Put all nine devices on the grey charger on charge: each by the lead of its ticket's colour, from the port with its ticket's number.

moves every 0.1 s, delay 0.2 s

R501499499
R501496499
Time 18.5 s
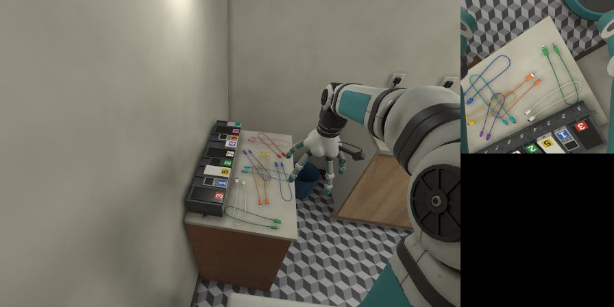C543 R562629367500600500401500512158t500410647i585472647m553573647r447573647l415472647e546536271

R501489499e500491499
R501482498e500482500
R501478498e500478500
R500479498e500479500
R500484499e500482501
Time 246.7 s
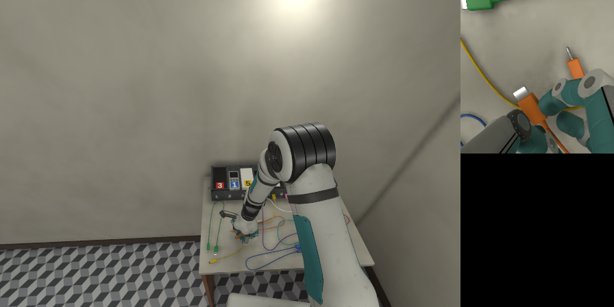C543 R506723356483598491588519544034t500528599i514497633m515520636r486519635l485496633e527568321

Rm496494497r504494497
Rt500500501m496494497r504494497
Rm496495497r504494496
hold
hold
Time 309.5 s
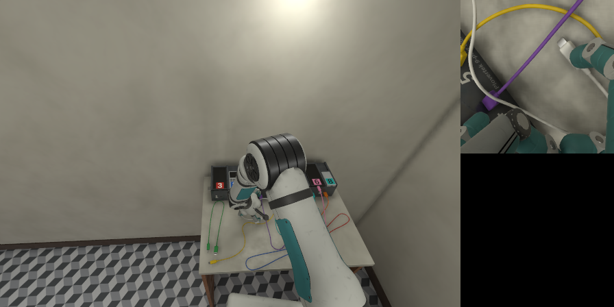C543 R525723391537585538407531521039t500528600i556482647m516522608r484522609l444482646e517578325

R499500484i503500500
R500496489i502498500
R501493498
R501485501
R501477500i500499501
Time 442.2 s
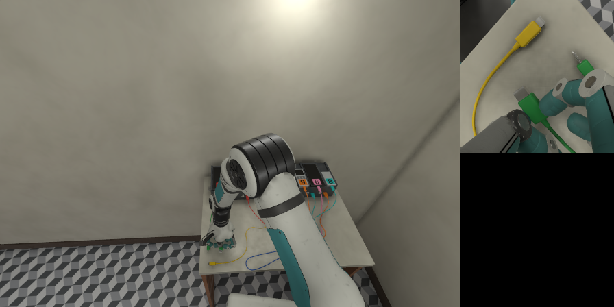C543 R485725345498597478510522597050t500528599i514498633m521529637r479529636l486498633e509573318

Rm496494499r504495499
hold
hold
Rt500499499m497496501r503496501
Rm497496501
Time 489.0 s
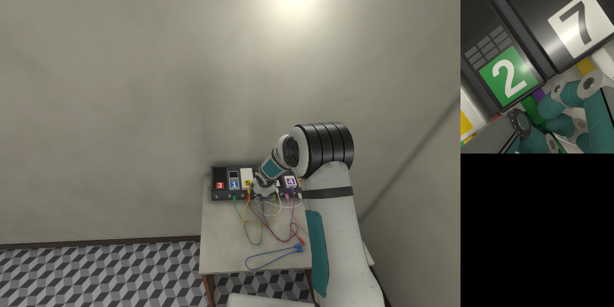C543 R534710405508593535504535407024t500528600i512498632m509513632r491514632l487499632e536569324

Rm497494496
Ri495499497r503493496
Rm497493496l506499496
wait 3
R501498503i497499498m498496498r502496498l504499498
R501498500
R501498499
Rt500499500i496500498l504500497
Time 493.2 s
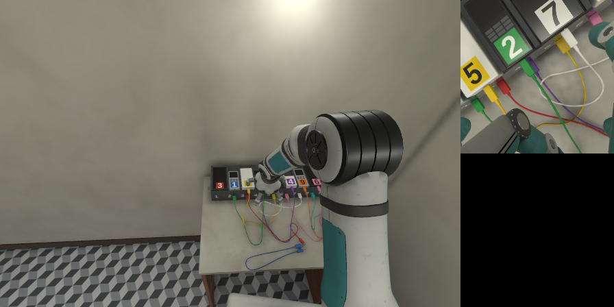C543 R534690394508593536505536407087t500525616i562480645m538552645r462553645l439480645e537552307

Rt500488510
Rt500495503i497501493
Rt500496503i499501496m499498496r501499495l501501495
hold
hold
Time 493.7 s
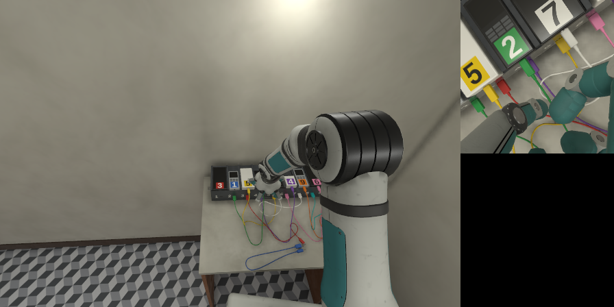C543 R534690394508593536505536407023t500503644i527491611m516523611r484523611l473491611e537553307

Rt500506494i492502503m500500499l508503503
Rt500519481l508502503
Rt500519480i502499507l499499507
Rt500516479i507498508l493498508
Rt500510480i508497509l492497509
Rt500507480i505498507l494498507
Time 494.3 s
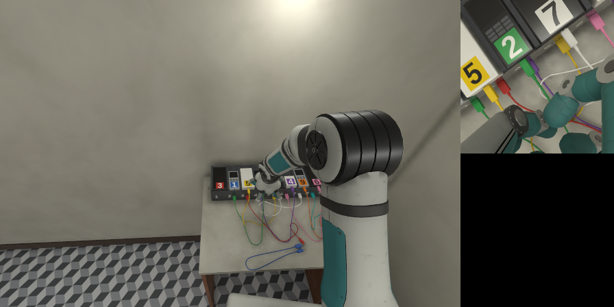C543 R534690394508593536505536407033t500520626i524492616m516522609r484522608l476492615e537553307

Rt500505480i504499507l496499507
Ri504499506l496499506
Rt500501493i504499506l496499506
Ri504499506l496499506
Ri504499506l496499506
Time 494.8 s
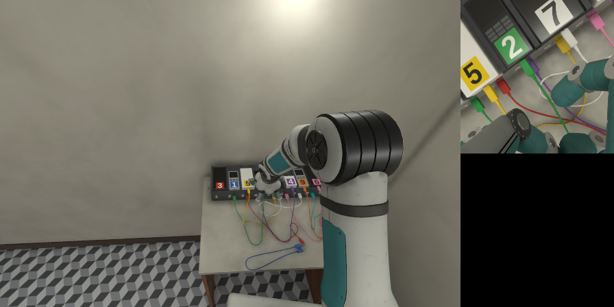C543 R534690394508593536505536407039t500528601i532490627m516522608r484522608l469490626e537553307

Ri505498506l496499506
R501499498500501500500i505498505l496498505
R504498491499504500500i505498505l495498505
R507498481497508501500i505498505l495498505
R511504467494516502500i505498505l495498505
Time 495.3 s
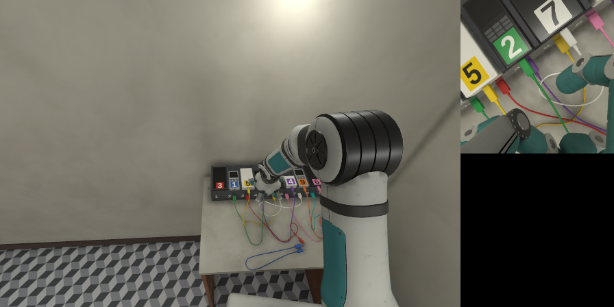C543 R534690394508593536503536407039t500528600i538488635m516522608r484522608l463488634e537552307

R516512454491524501500i506498504l495498505
R518516449490531500500i506498504l494498504
R517517449490534498500i506498504l494498504
R517517450490536495500i506498504l494498504
R517517450491537493500i506498503l494498503
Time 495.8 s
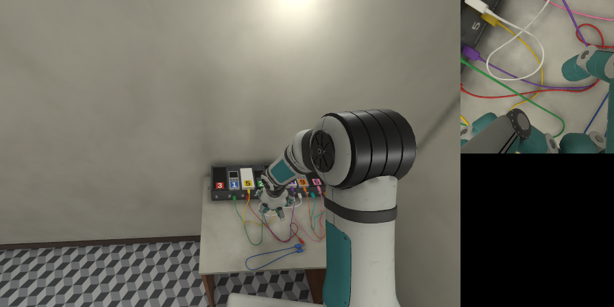C543 R543696369520597514458521412039t500528600i547484642m516522608r484522608l454485642e537550304

R517518449492536490500i507498503l493498503
R517519449492534488500l494498503
R517519450492530486500
R517519452492525486500
R513517464494517489500
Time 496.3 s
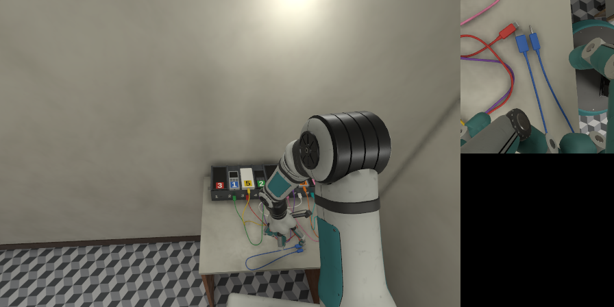C543 R552707340537591480416524452039t500528600i556482646m516522608r484522608l444482646e535556312

R508514478496510493500
R503508490
R501502497499501499500
hold
hold
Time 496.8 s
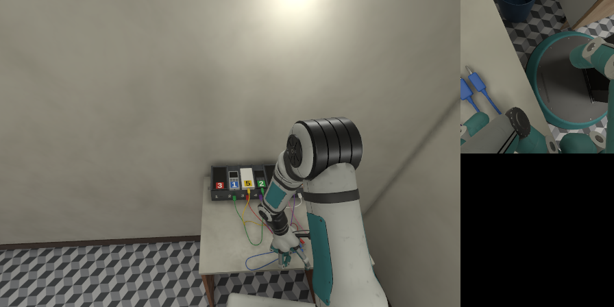C543 R556713329543584467411531466039t500528600i556482647m516522608r484522608l444482647e534563318

R501511499500500501500
R501522499
R501524500
R500519500
R500512499
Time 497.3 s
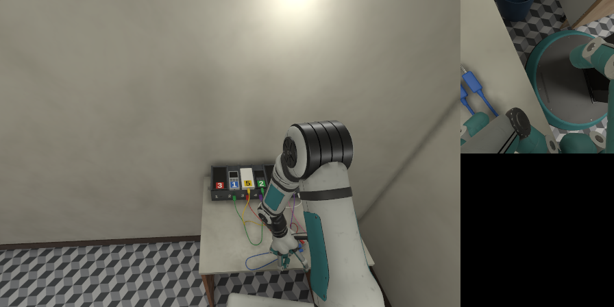C543 R556720329542584466411531466039t500528600i556482647m516522608r484522608l444482647e533569323

R501506499
R504503497
R507500496
R508499496l499501500
R508500497
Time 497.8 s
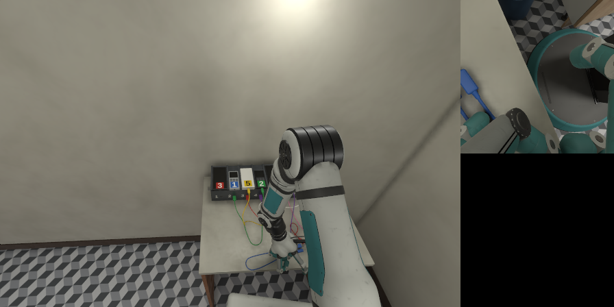C543 R557724328542584467411531466039t500528600i556482647m516522608r484522608l444481647e534572326

R507500496l499501500
R507499495l498500500
R508499495l497500500
R508499495l497499500
R509499495l497498500
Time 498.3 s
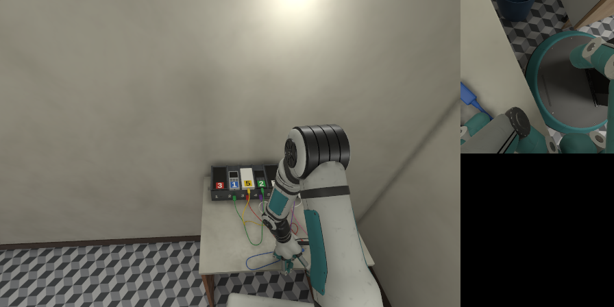C543 R561724327542584467411530466039t500528600i556482647m516522608r484522608l444482647e537571326

R510499494l498498500
R510500494l500498500
R509499494l502500500
R505497496l503501500
R501494499l503502500
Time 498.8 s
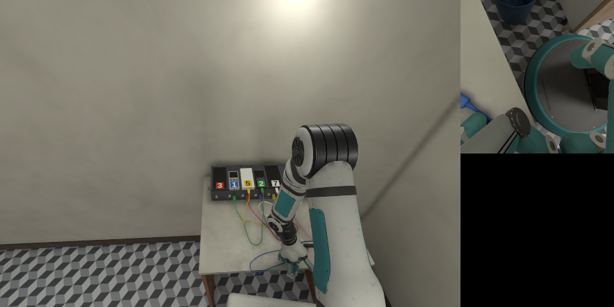C543 R565724324542584467411530466039t500528600i556482647m516522608r484522608l442480647e539571325

R499485500l501501500
R500477500
R501474499
R501476499
R501485499
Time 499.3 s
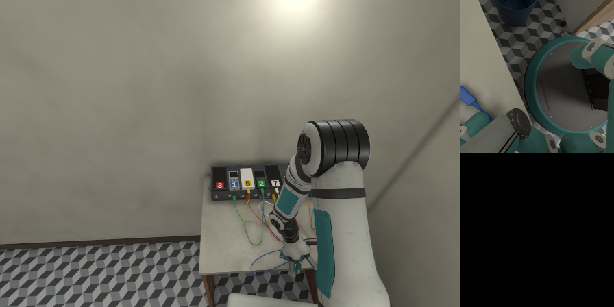C543 R565715324542584467411531466039t500528600i556482647m516522608r484522608l444482647e540563319

hold
hold
hold
R501498505504499501500
R501497512509498502500
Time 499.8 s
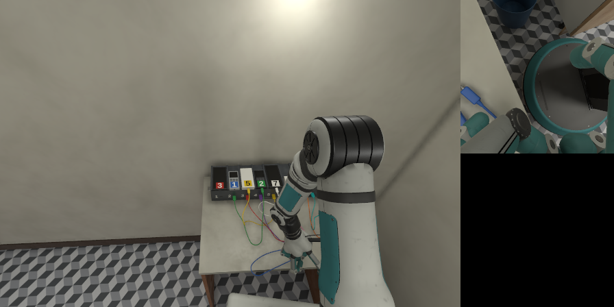C543 R565711324542584467411530466039t500528600i556482647m516522608r484522608l444482647e540561317

R501505523515499504500
R502514534520500507500
R502519538521501511500
R502520536519502513500
R502519524513503511500
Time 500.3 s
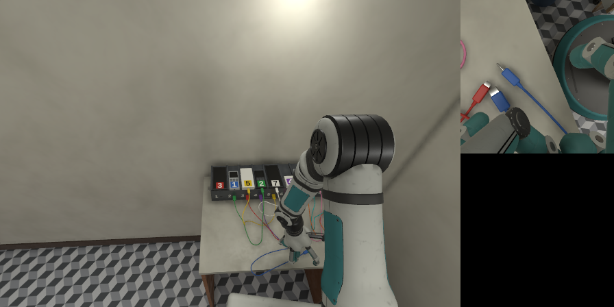C543 R565717340533594493408530474039t500528600i556482647m516522608r484522608l444482647e545560316

R501516511507502507500
R500509504
hold
R501499499501500500500
R501499499
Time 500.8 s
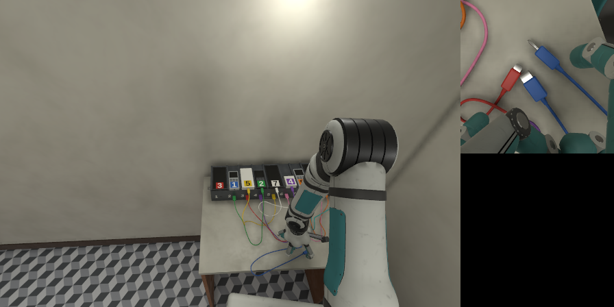C543 R565724347522597504405523480039t500528600i556482647m516522608r484522608l444482647e549564319

hold
Rt500500501
Rt500500499
hold
Rt500500499
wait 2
Rt500500502i497501500l503501500
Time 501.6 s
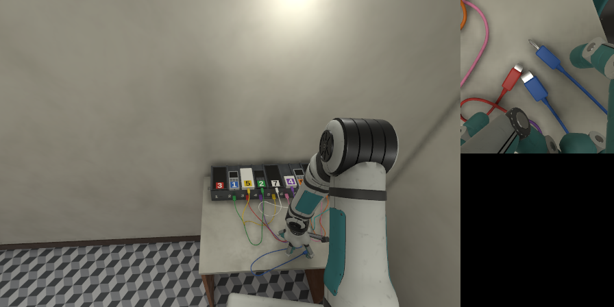C543 R565724347522597505405523480039t500528600i556482647m516522608r484522608l444482647e549564319

Ri498501501l502501501
Rt500499500i497501501l503501501
Rt500500499i495502500l505502500
hold
Ri495502500l505502500
Ri495501500l505502500
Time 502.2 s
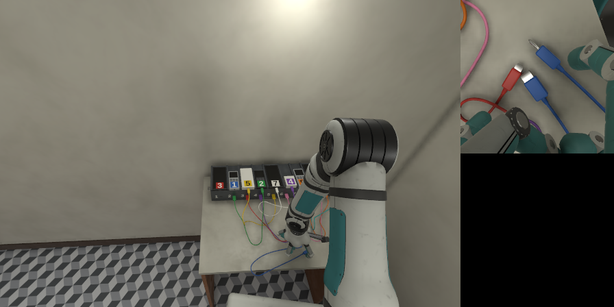C543 R565724347522597505405523480039t500528600i553483647m516522608r484522608l447483647e549564319

Rt500500501i495501499
Ri495501499l505501499
Rt500500499i496502499l505501499
Rt500500499i496502499l505501499
Ri496502499l504502499
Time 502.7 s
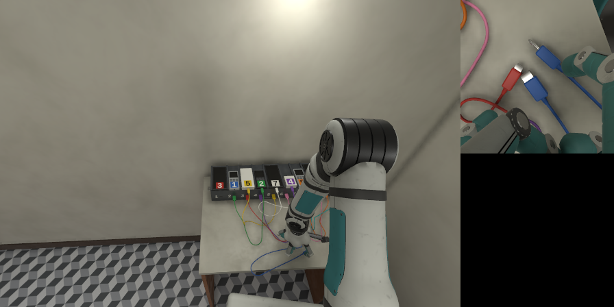C543 R565724347522597504405523480039t500528601i545485646m516522608r484522608l454485647e549564319

R501500499i492502498l508503498
R500505500i492502498l508503498
R500510501i492502498l508502498
R500511501i493503498l508502498
R501509502i493503497l507502497
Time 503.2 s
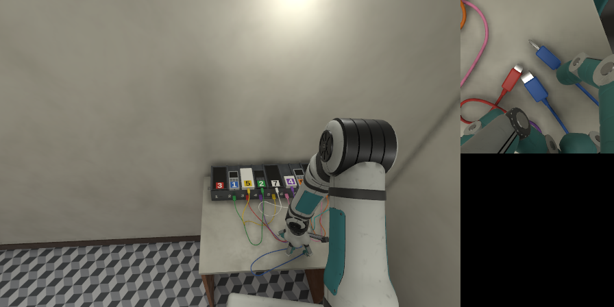C543 R565725348522597504405523480039t500528600i536488644m516522608r484522608l464488644e549566321

R500508501i493503497l507503497
R500507500i493502497l507503497
R501505500i493502497l507503497
R501503500i493502497l507502497
R501502499i493502496l507502496
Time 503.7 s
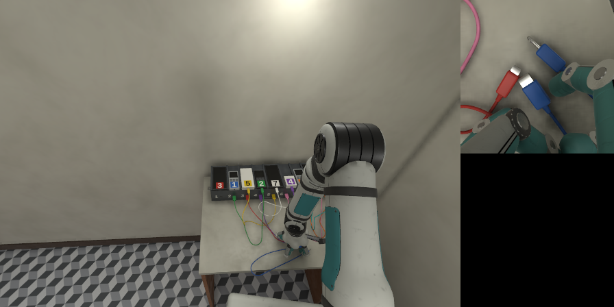C543 R565730348522597504405523480039t500528600i527492640m516522608r484522608l474492641e549570325

R501502499i493502496l507502496
R501503499i493502496l507502496
Ri494502496l506502496
R500501498i494502496l506502496
Ri494502496l506502496
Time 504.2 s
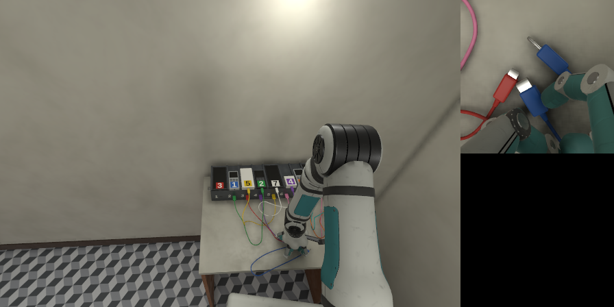C543 R565732349522597505405523480039t500528600i517494635m516522608r484522608l484494635e550571325

Ri494502496l506502495
Ri494502496
Rl506501496
R501498499i494501496
R501496499
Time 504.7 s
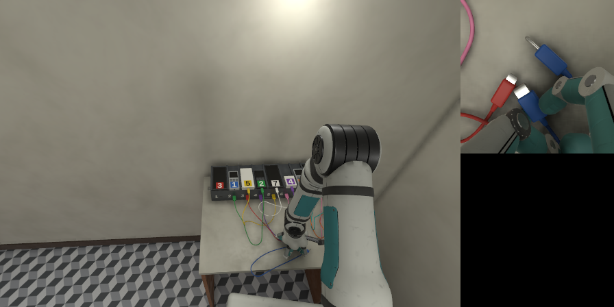C543 R565732348522597504405523480039t500528600i515496633m516522608r484522608l486497633e549571326

R500494499i494500496
R500490497
R499487496
R499485497
R499485497
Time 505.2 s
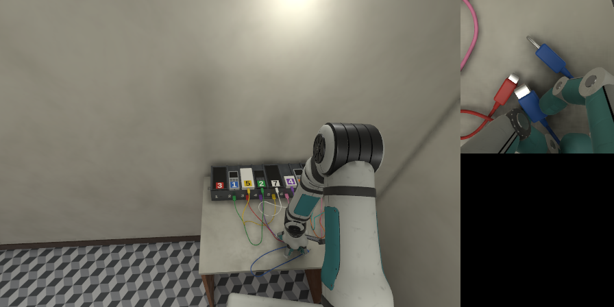C543 R565730348522597504405523480039t500528600i515496633m516522608r484522608l486497633e549569324

R499486497
R500489497
R500494498
hold
hold
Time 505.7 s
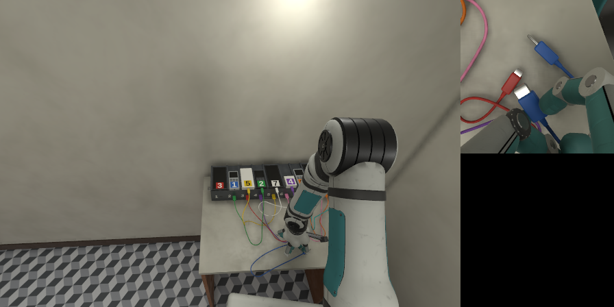C543 R564722347522597505405523480039t500528600i515496633m516522608r484522608l486497633e548562318

hold
Rm499498501r501498501
Rm495493503r505493503
Rm497496505r503496504
Rm504506508r496506508
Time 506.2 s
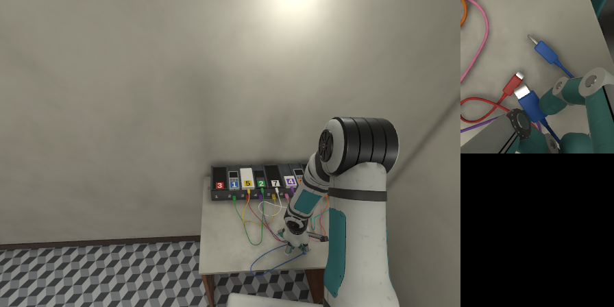C543 R564722347522597505405523480038t500528600i515496633m515521609r484521609l486497633e548563318

Rm507510509r493509509
Rm507509509r493509509
Rm504506507r496505507
Rm503504506r497504506
Rm503504506r498503506
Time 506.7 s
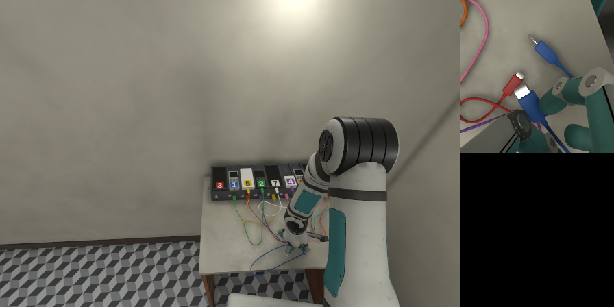C543 R564722347522597505405523480047t500528600i515496633m520527622r480527621l486497633e548563318

hold
hold
R501497499m501502503r499502503
R501495499m501502503
Rm501502503r499502503
